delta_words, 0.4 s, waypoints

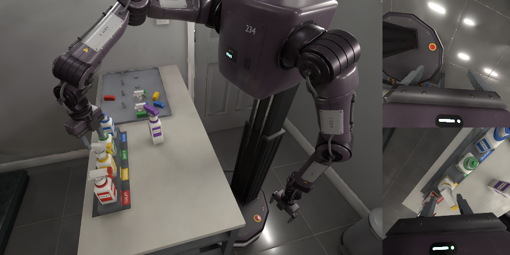R -341 543 502, 0 100 0, 46 0 89, 52. L 457 1057 485, 1 100 1, 50 0 -86, 110. Base. Camera 1625, 0 69 72, 100 0 0

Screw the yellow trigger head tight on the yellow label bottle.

R right 0 ccw 53 L right 0 B500500500
